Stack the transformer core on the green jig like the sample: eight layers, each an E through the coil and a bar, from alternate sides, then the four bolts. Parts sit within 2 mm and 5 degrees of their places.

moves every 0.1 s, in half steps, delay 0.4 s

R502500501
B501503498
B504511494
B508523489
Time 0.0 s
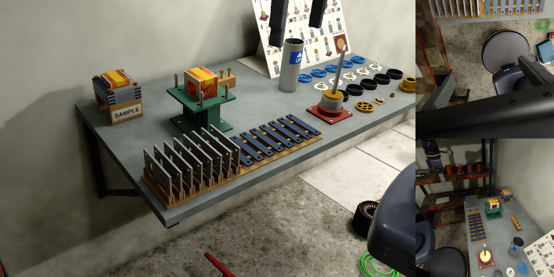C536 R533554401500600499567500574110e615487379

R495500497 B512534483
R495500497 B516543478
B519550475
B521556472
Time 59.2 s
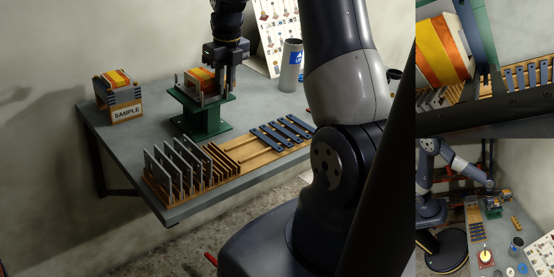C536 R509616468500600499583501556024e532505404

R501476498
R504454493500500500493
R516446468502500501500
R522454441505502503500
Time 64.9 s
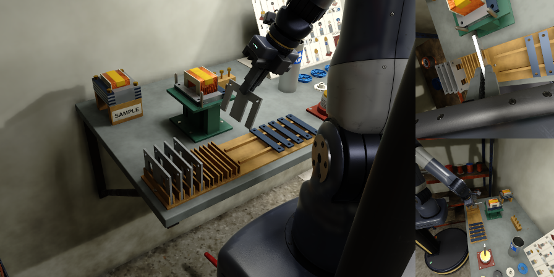C536 R521601444452587507577539551005e550491379

R478500567478502533500
R469502565478500533500
R466502562480500533500
R467504560480502533500
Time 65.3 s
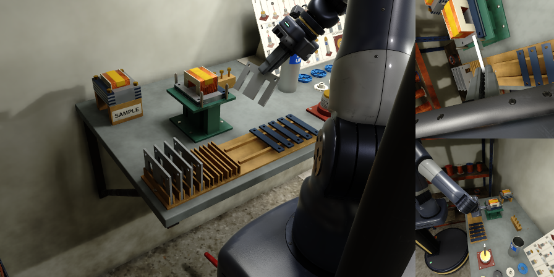C536 R531598461432573493565563543005e559500400

R471508550478502531500
R474512539478500533500
R479516527478500533500
R482520518478500533500
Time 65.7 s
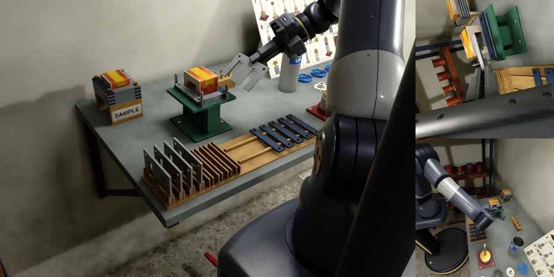C536 R525598476416552483546583530005e562516419

R485524513478500533500
R488522510482500530500
R492516507486502523500
R494510502490502515500
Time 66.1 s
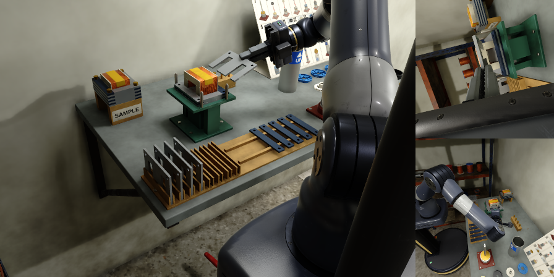C536 R520601485407528477524596516005e563533432

R498504499494500508500
R499500498
hold
R499496498
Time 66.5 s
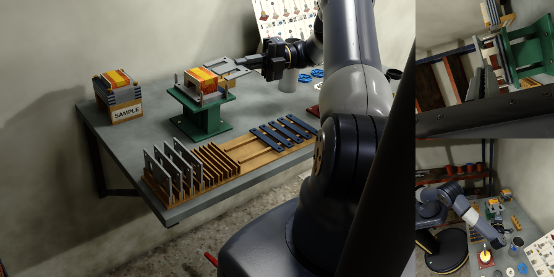C536 R517606488403504475503600502005e564549439

hold
hold
R499496496501500502500
R498496494
